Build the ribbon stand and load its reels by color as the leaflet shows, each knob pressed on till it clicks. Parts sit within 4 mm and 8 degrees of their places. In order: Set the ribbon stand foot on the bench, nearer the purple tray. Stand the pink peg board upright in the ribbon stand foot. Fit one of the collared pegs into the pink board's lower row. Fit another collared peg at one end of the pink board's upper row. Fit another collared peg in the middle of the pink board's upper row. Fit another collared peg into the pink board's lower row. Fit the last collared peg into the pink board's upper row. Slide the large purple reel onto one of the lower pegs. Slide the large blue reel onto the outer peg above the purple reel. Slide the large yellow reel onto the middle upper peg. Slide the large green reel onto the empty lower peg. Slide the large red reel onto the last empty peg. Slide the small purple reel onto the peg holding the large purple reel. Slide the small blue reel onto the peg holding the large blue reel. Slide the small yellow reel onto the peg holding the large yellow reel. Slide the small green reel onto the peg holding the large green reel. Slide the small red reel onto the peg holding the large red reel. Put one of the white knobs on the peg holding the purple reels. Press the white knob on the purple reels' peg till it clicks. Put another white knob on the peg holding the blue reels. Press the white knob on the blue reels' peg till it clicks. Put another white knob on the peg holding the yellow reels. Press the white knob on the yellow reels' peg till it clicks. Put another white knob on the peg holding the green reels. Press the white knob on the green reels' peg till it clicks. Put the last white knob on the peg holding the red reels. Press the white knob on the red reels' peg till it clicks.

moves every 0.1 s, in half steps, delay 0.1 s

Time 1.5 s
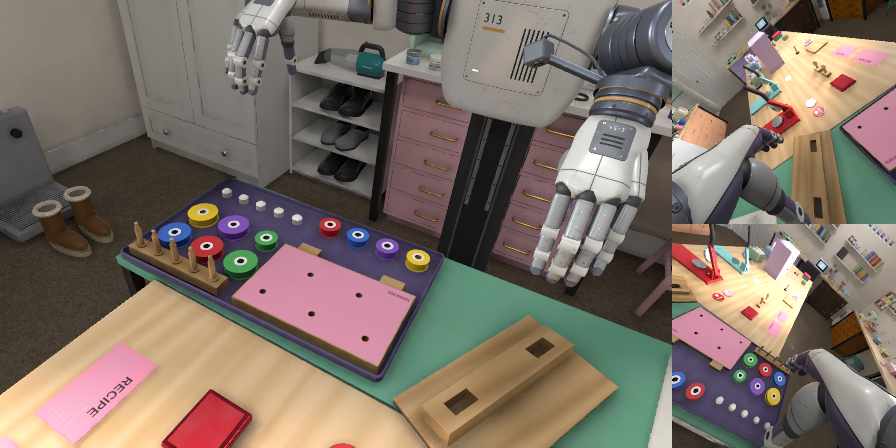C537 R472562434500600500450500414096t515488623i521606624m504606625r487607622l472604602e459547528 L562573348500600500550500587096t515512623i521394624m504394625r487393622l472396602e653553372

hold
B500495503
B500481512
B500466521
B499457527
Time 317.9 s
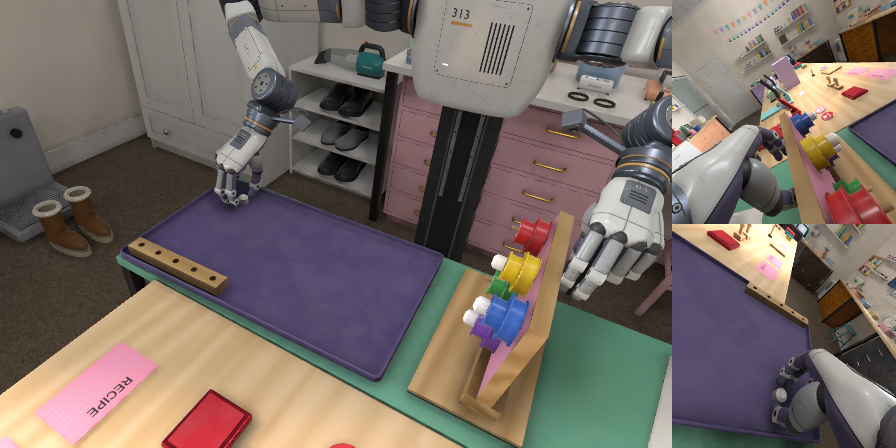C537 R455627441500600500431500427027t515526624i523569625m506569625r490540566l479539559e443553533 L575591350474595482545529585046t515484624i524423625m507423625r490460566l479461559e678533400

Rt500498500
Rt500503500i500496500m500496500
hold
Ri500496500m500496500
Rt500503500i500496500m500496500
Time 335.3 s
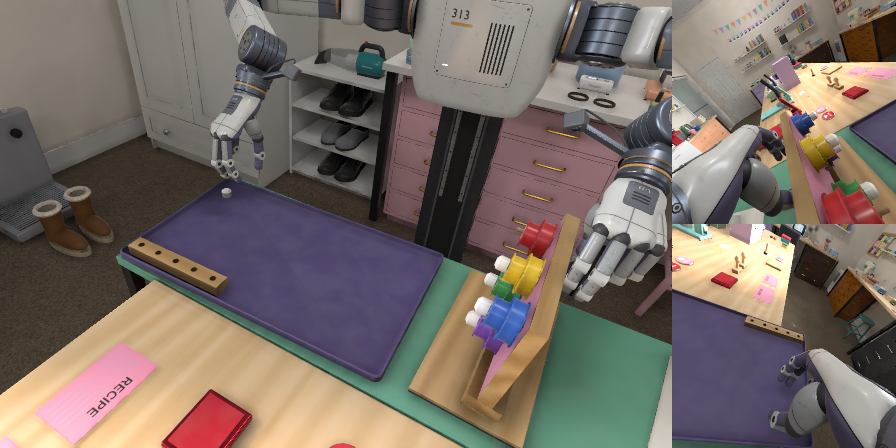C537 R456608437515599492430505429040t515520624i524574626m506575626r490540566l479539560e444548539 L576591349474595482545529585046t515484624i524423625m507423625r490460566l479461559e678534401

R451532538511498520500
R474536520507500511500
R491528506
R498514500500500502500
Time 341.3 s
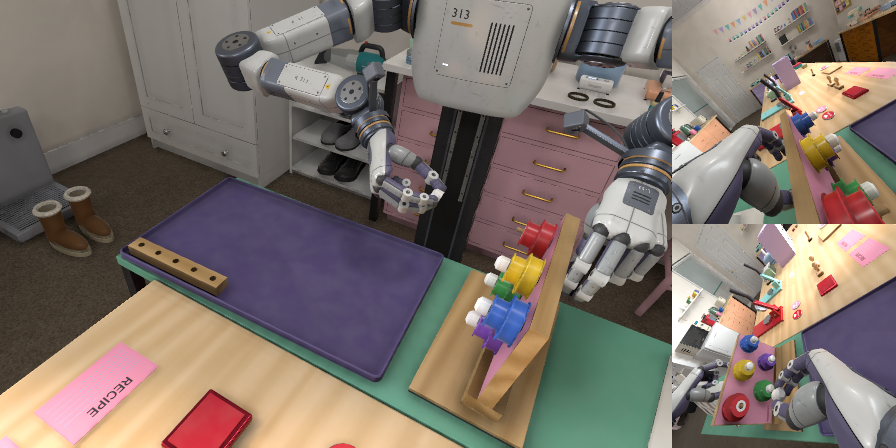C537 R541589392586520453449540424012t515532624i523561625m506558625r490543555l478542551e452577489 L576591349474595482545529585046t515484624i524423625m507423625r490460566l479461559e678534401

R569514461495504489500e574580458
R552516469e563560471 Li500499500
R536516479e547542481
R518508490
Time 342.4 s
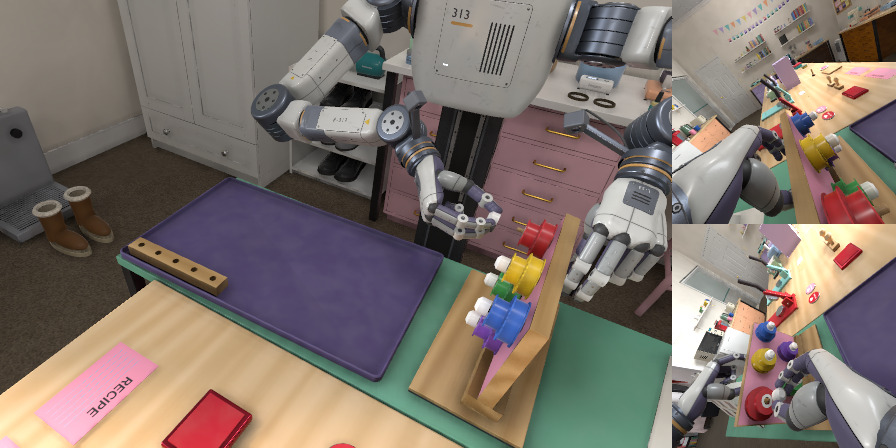C537 R558592382586509450451542423012t514532624i523561625m506558625r490543555l478542551e470597479 L576591349474595482545529585046t515484624i524422625m507423625r490460566l479461559e678534401

hold
R505502497498502499500
R511504495497504497500 Li500501500
R515504494497506497500
R513502495497506497500
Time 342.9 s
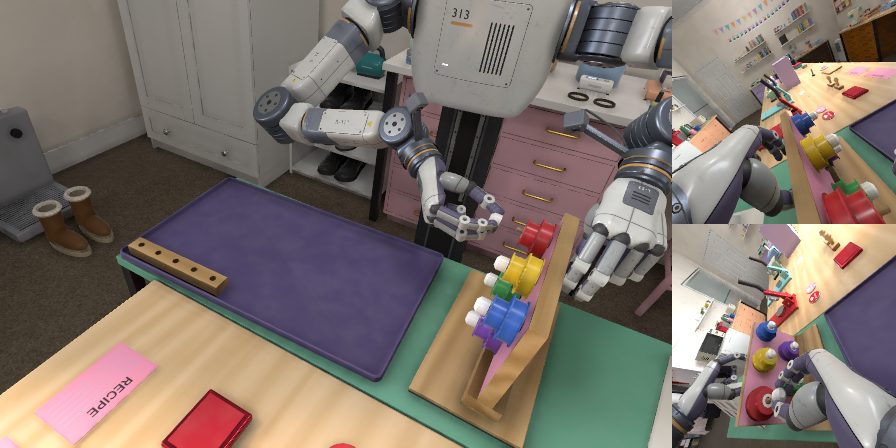C537 R559592381586508449451542424012t514532624i523561625m506558625r490543555l478542551e472599479 L576591349474595482545529585046t515484624i524423625m507423625r490460566l479461559e678534401

R515504494497506497500 Li499500501
R513504495497506497500e531528503 Li499500501
R511502495e530528505
R507502496e521520503
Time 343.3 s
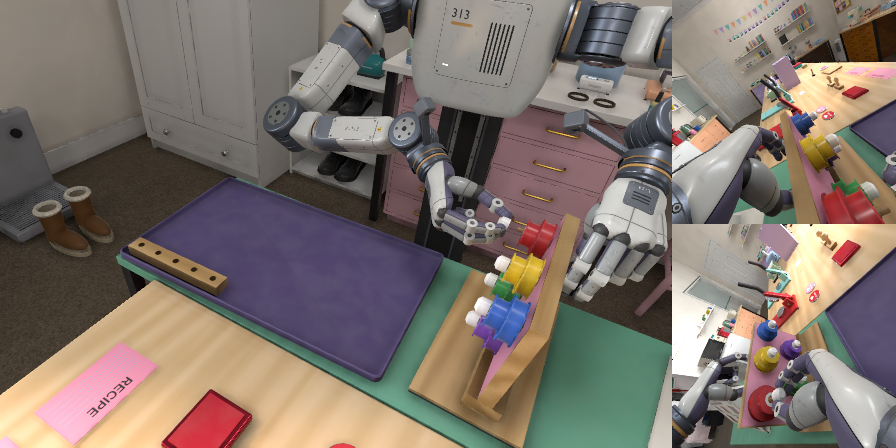C537 R562593380584505446449542425012t514532624i523561625m506558625r490543555l478542551e477604479 L576591349474595482545529585046t515484624i524423626m507423625r490460566l479461559e678534401

R507502496e514510499
Rt501506499i500497499m500496499 Li500501499
R501500498
hold
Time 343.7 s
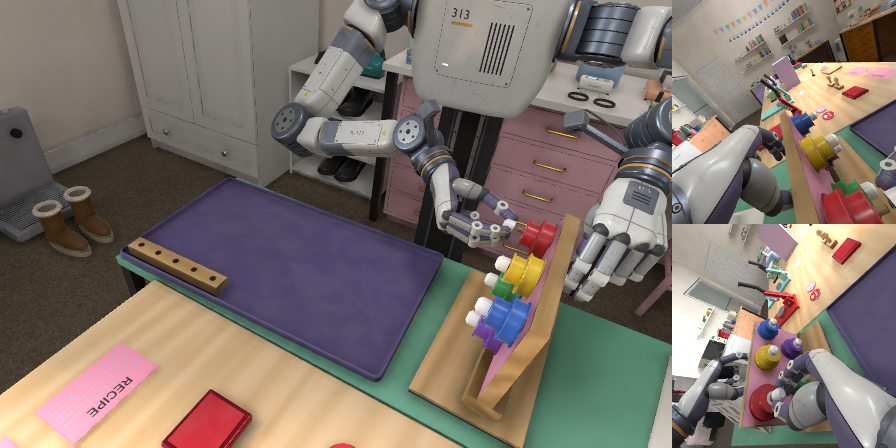C537 R563593379583504445449542425012t514532624i523561625m506558625r490543555l478542551e481607479 L576591349474595482545529585046t515484624i523423626m507423625r490460566l479461559e678533401

Li501499500
hold
Rt501506499i500498500m500497499r500500501
Rt501505499l500500501
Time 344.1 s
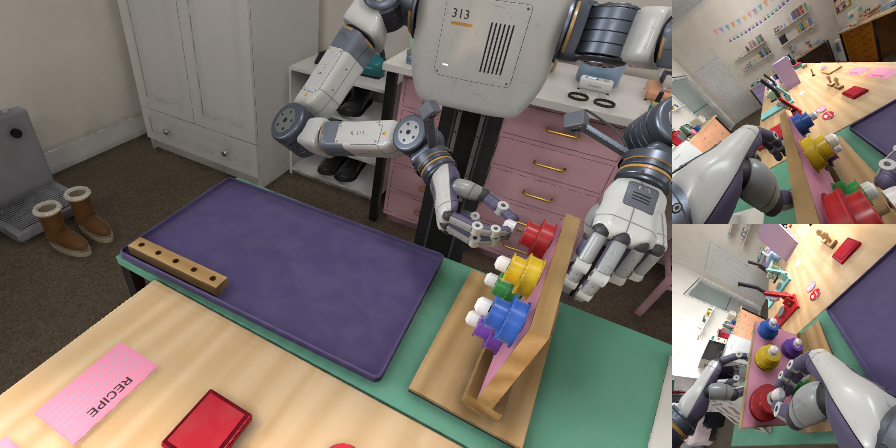C537 R563593379583504445449542425012t515532624i524560625m506558625r490543555l478542551e481607479 L576591349474595482545529585046t515484624i524423625m507423625r490460566l479461559e678534401

Rt500503499i500499500m500498499r500499502 Li500499500
Rt500502499r500499502l501499502
Ri499500499m500499499r500499503l501499502
Rt500502500r500499503l501499503
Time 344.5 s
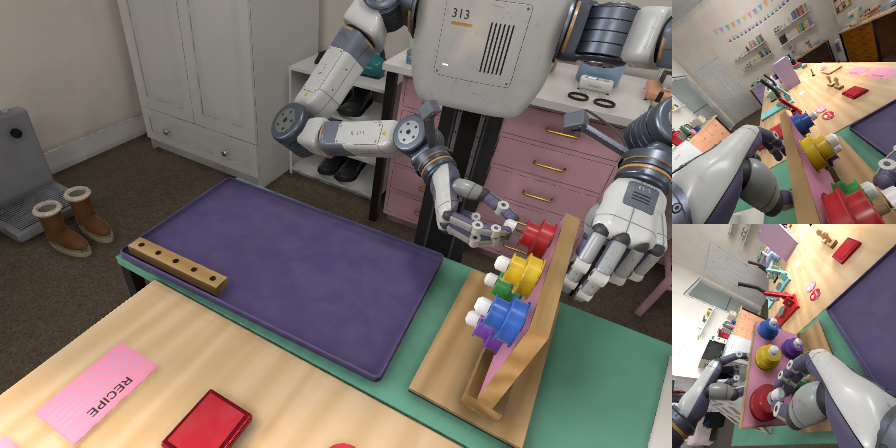C537 R563593379583504445449542425013t515531624i524561625m506558625r490542557l478541552e481607479 L576591349474595482545529585046t515484624i524423625m507423625r490460566l479461559e678534401

Rt500503499i500499499
Rt500504499i500498500l500500501
Rt500505499r500500499
R502500500500500498500m500498499l500500499
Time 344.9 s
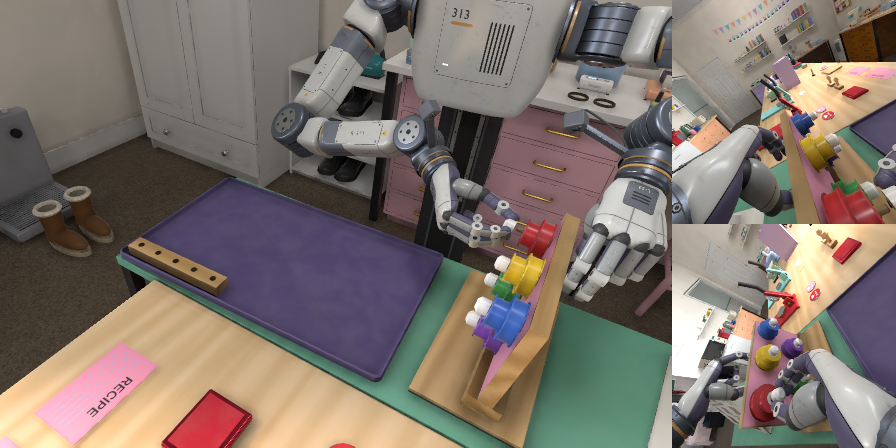C537 R563593379583504445449542425013t515531624i524561625m506558625r490541560l479540555e481607479 L576591349474595482545529585046t515484624i524423625m507423625r490460566l479461559e678534401

R504500499499500496500i499497499m500497499
R505500497t500505499
R505500497
R503500497
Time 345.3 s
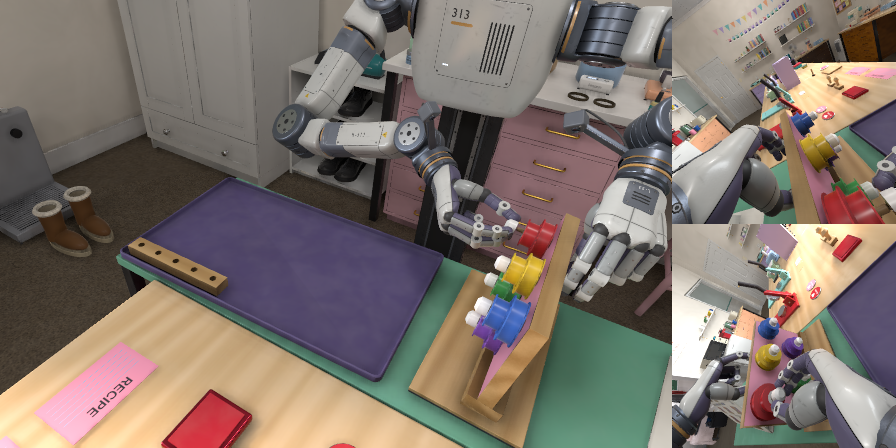C537 R564593379584502445449542425013t515531624i524561625m506558625r490541559l478540554e482608479 L576591349474595482545529585046t515484624i524423625m507423625r490460566l479461559e678534401

R503502497t500505499i500498500
hold
hold
Rt500504499
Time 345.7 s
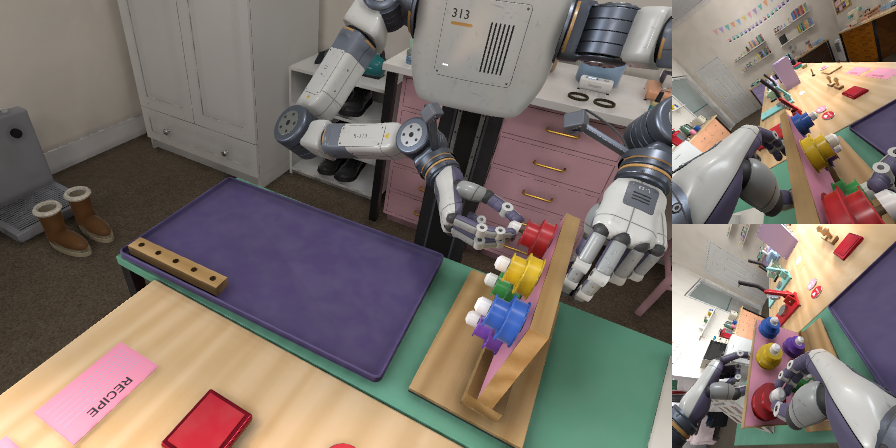C537 R565593378584502445449542425013t515532625i524561625m506558625r490541559l478540554e483608478 L576591349474595482545529585046t515484624i524423625m507423625r490460566l479461559e678534401

Rr500500501
R500500500t500502500i500499500m500499500l501500501
R502500500500498498500t500502499r500500502
R505500497499496496500r500500502l500500502
R505500497m500499500r500499502
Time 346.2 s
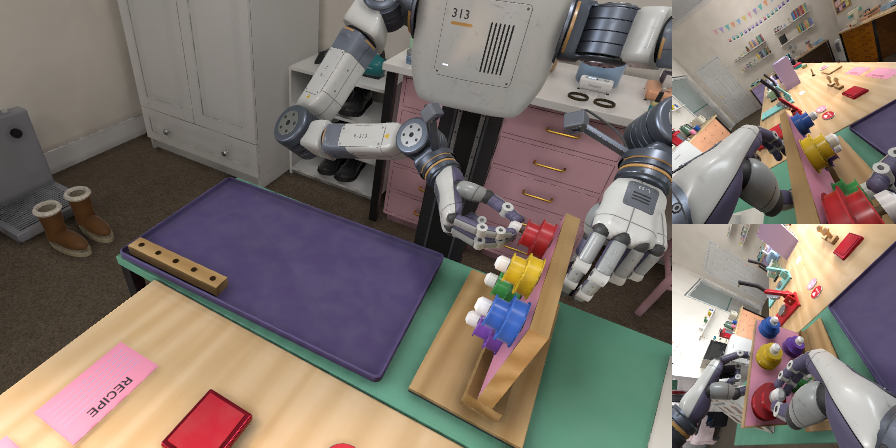C537 R565593378584502445450542424014t515531625i524561626m506558625r490541560l479540555e483608478 L576591349474595482545529585046t515484624i524423625m507423625r490460566l479461559e678534401

R505500497t500501500r500499502l500499502
Rt500503499
Rt500504499i499498499m500498499
Rr500501499l500500499
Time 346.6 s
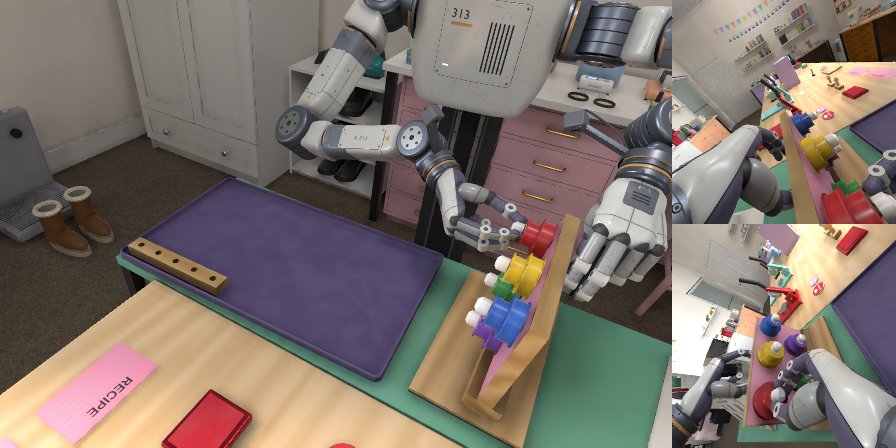C537 R566593378585501447451543424014t515531624i524561626m506558625r490540563l479539557e483608478 L576591349474595482545529585046t515484624i524423625m507423625r490460566l479461559e678534401

Rm500498499 Li500500499
Rr500500499
Rt500501500i500499500m500499500r500499500l500500501
Rt500499500i500501500m500501500r500499501 Li500500501
Rt500497500i500503500m500504500
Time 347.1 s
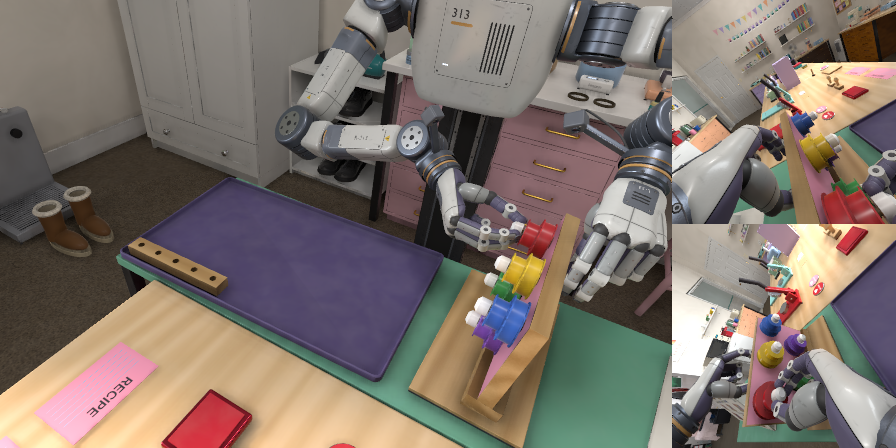C537 R566593378585501447451543424013t515531624i524561625m506558625r490541562l478539556e483608478 L576591349474595482545529585046t515484624i524423624m507423625r490460566l479461559e678534401

Rt500495500i500506500m500506500
Rt500492500i500508500m500512500r500500502l501500501
Rt500495500m500509500l501500502
Rr500500502
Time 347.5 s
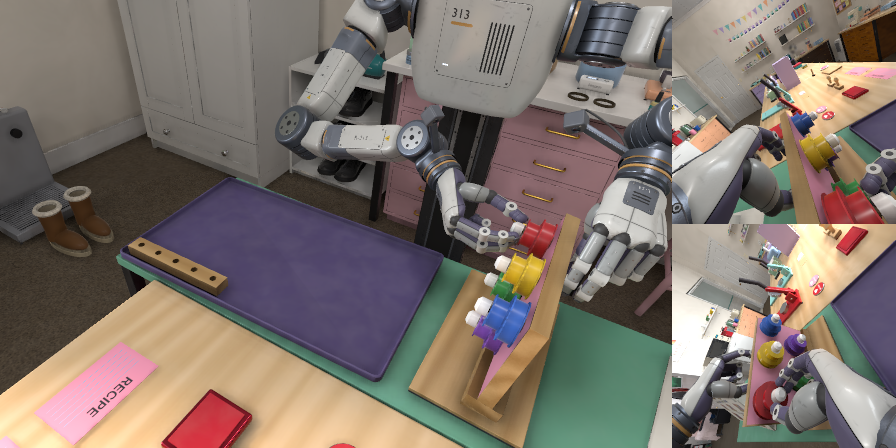C537 R566593378585501447451543424024t515526624i524567625m506564625r491540563l478539557e483608478 L576591349474595482545529585046t515484624i524423626m507423625r490460566l479461559e678534401

Ri500501500r500500502
Rl500500501
R498500500
R491498504
R484498510
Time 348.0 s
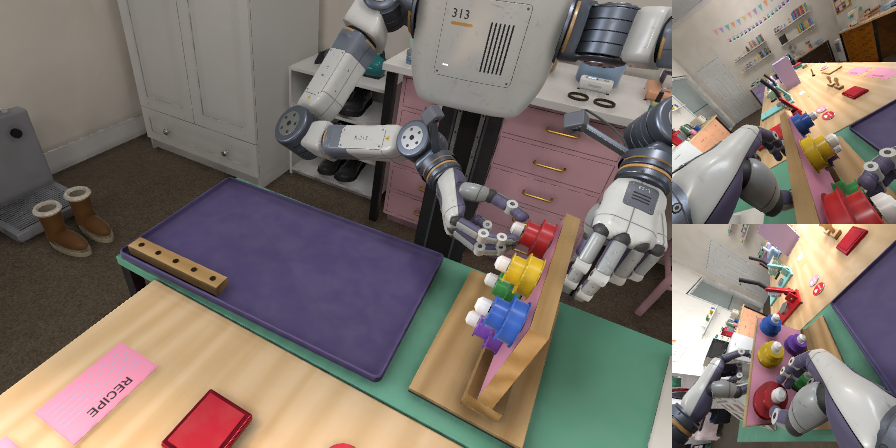C537 R566593378585501447451543424031t515524624i524570625m506570625r491540566l479539559e483608478 L576591349474595482545529585046t515484624i524423626m507423625r490460566l479461559e678534401

R476496512504498507500
R473496508507496513500
R477500497
R480508484503500503500
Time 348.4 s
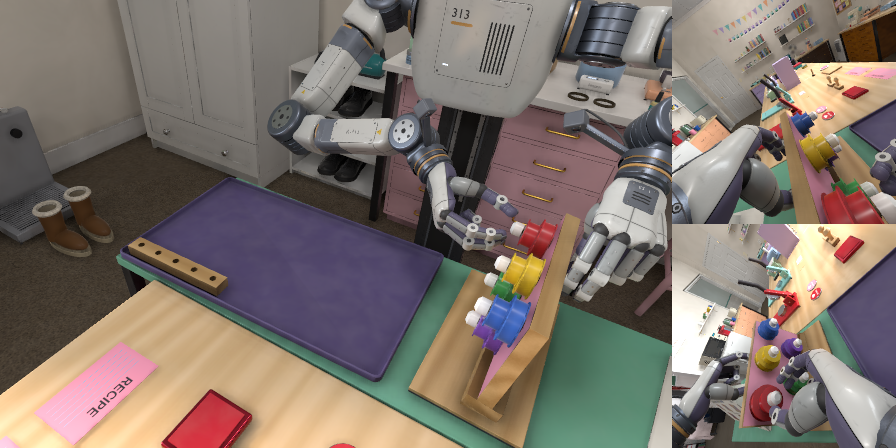C537 R562593380585506448450542424031t515524624i524570625m506570625r491540566l479539560e478605479 L576591349474595482545529585046t515484624i524423626m507423625r490460566l479461559e678534401

R485512479e490486492 Li501500499
R491510479e495488489
R500508484e502496489
R510504489e510502489
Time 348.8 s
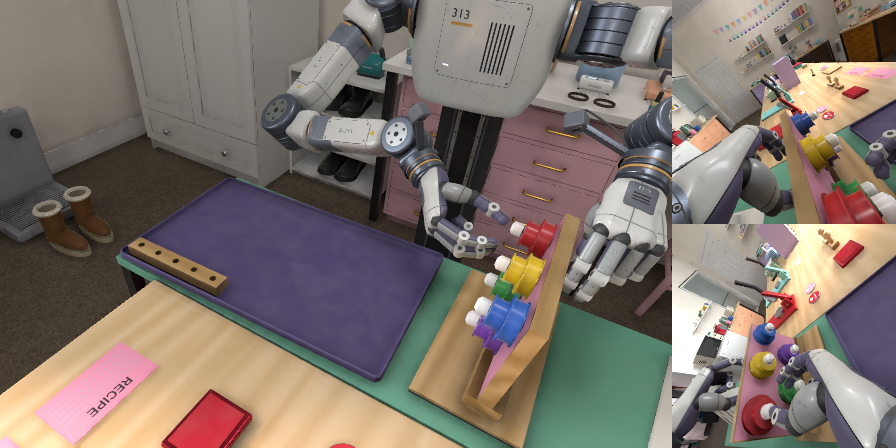C537 R558595376585508448450542425031t515524624i524570625m506570625r491540566l479539560e476602477 L576591349474595482545529585046t515484624i524423625m507423625r490460566l479461559e678534401

R511500493e510502491
R509500496e509502494
R509500496e509502494 Li500500501
R511502495e510504491
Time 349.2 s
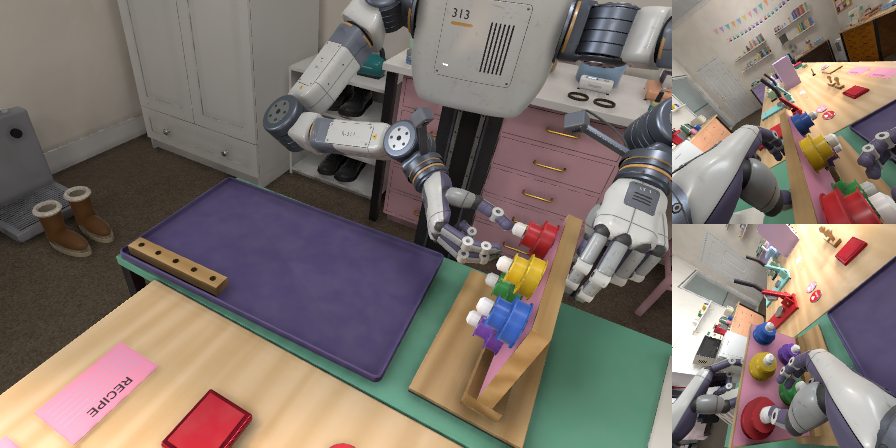C537 R560595374585508448450542425031t515524624i524570625m506570625r491540566l479539560e477602476 L576591349474595482545529585046t515484624i524423625m507423625r490460566l479461559e678534401

R513502493e510504491 Li501499501
R515502492e512504491
R517502492500500502500e514504491
R519504492t498501501
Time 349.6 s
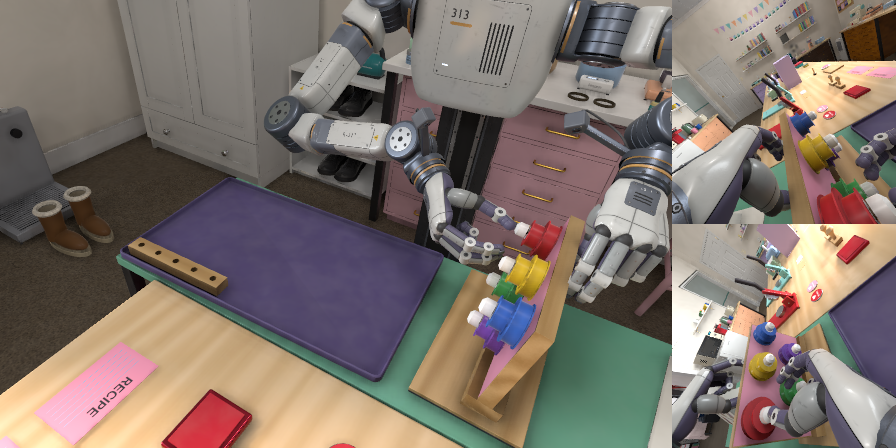C537 R561595374585507448450542424032t516523624i524570625m506570625r491540566l479539560e478602475 L576591349474595482544528585046t515484624i522423626m507423625r490460566l479461559e678534401

R518506490t498502501 Li503500500
R520506489
Rt497503500
Li504500500
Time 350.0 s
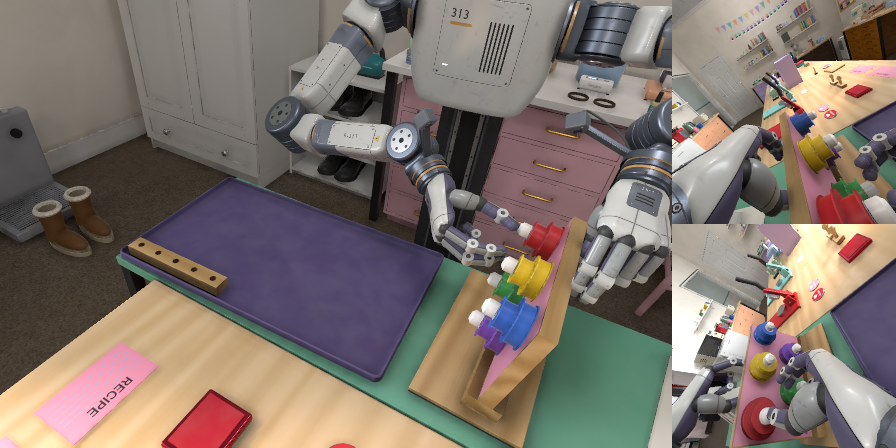C537 R561595373585507449451542424033t516521625i524570625m506570625r491540566l479539560e478602474 L577592349475595481543528586046t515484624i522423626m507423625r490460566l479461559e678534401

R517504494t497504499
Rt497505499 Li505500500
R513504495
R495502505t497505500 Li505500500
R475500518t497505500
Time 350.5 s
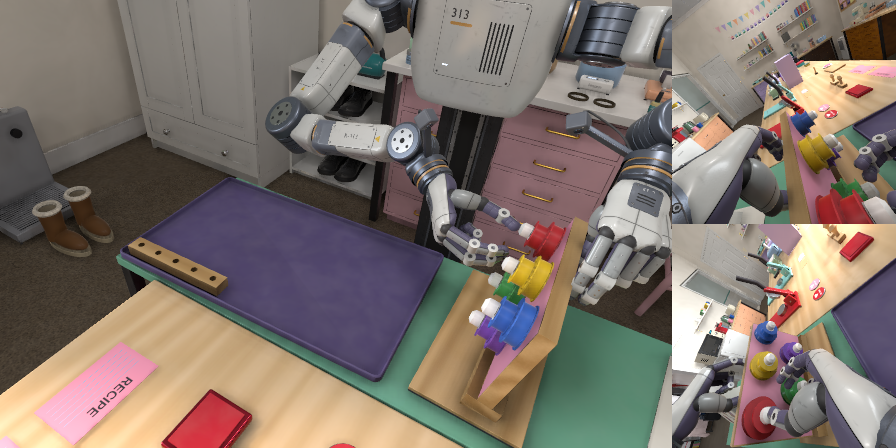C537 R562595373586507449451542424032t516523624i524570625m506570625r491540566l479539560e478602474 L577592349474595482543528586046t514484624i523423626m507423625r490460566l479461559e678534401

R452496532e460488538 Li504500499
R439490545t500499500e444480550 L500498500i500500499
R434484561t502497500e439476564 L509492496i500500499
R441482573e441478573 L520480489i500500501
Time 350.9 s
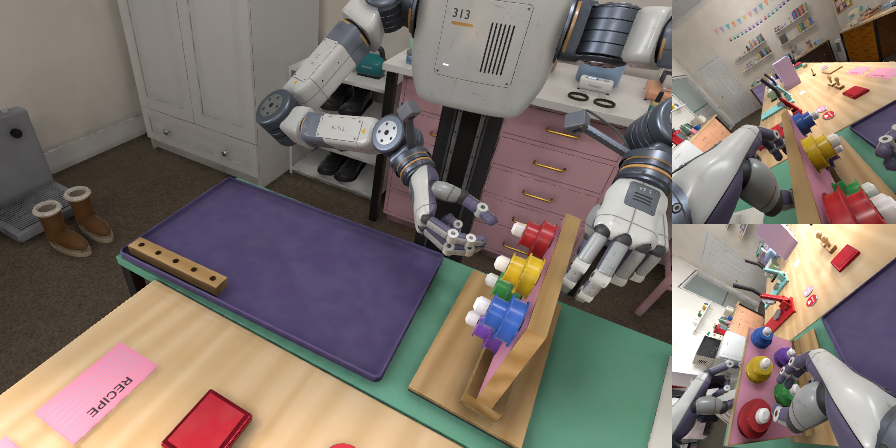C537 R553594379585508448450542425028t513527624i524570625m506570625r491540566l479539560e471600481 L576591349474595482545529585046t515484624i527423625m507423625r490460566l479461559e678534401

R449480580e446474578 L524456486i498500500
R459480579 L522436489i497500500
R468482565 L528424496i497500500
R479490544 L534430506
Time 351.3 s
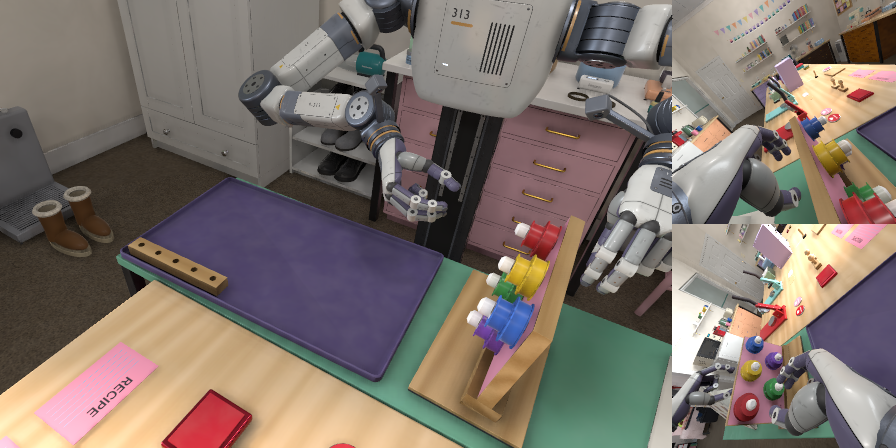C537 R542590395585508448449542425031t515524624i524570625m506570625r491540566l479539560e460595497 L580583347474595481545529585046t515484624i525423625m507423625r490460566l479461559e682531404

R490496521 L548446520
R499498506 L558464530
L551478527
L538486520
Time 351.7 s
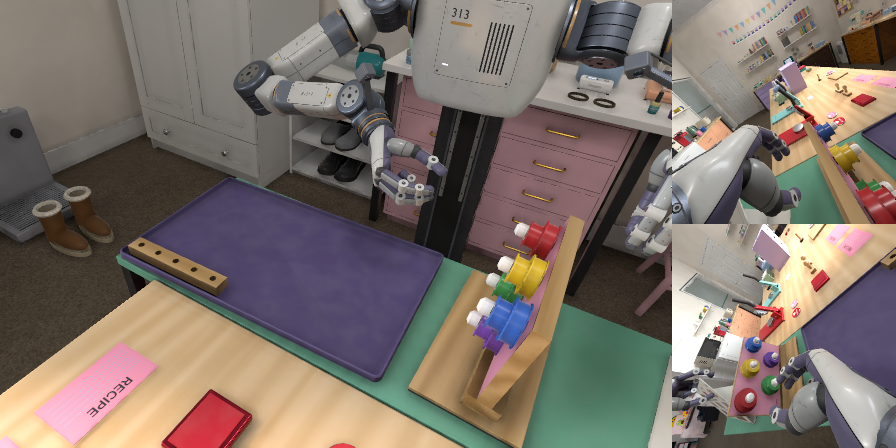C537 R539589401585508448450542425031t515524624i524570625m506570625r491540566l479539560e457593503 L589571350474595481545529584046t515484624i523423625m507423625r490460566l479461559e690533412

L517494510
hold
hold
hold
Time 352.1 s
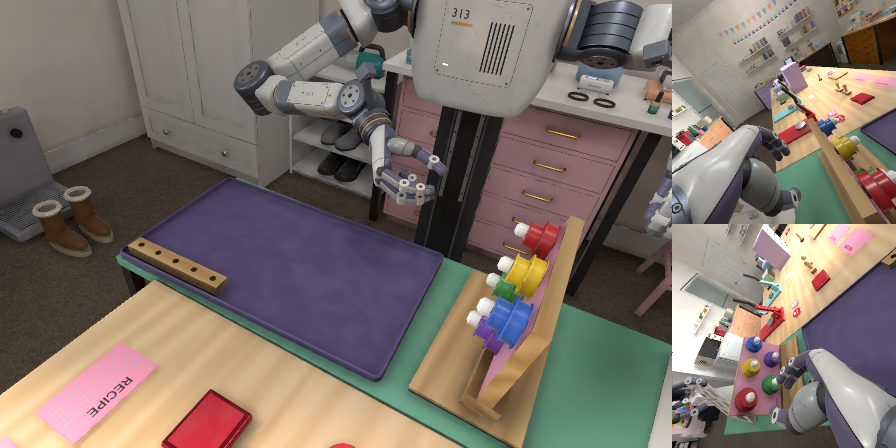C537 R539588401585508448450542425031t515524624i524570625m506570625r491540566l479539560e457593503 L594570353474595482545529584046t515484624i523423625m507423625r490460566l479461559e695536416

hold
hold
hold
hold
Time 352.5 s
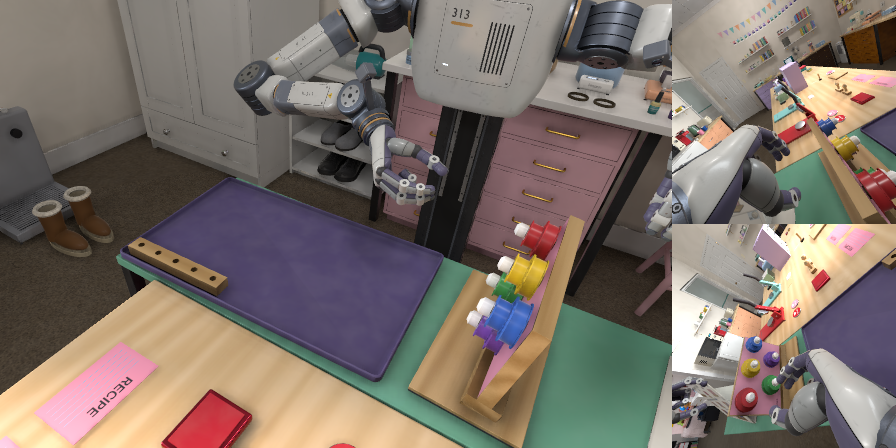C537 R539588401585508448450542425031t515524624i524570625m506570625r491540566l479539560e457593503 L594570353474595482545529585046t515484624i523423625m507423625r490460566l479461559e694536416

hold
hold
hold
hold
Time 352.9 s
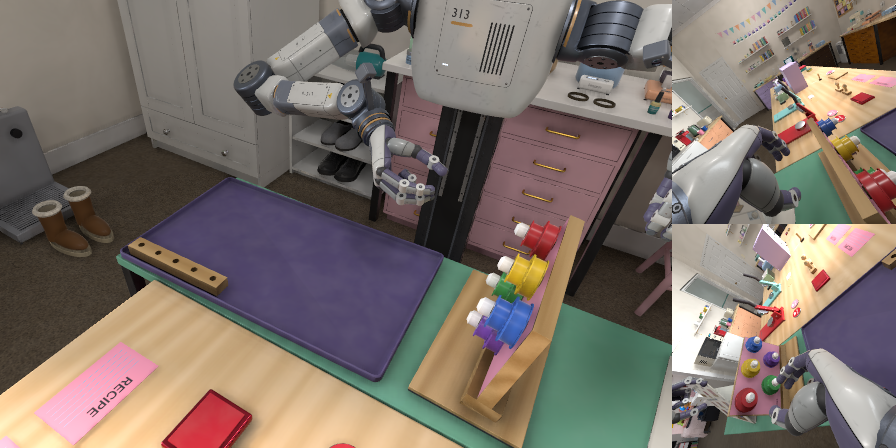C537 R539588400585508448450542425031t515524624i524570625m506570625r491540566l479539560e457593503 L594570353474595482545529585046t515484624i523423625m507423625r490460566l479461559e694536416

done
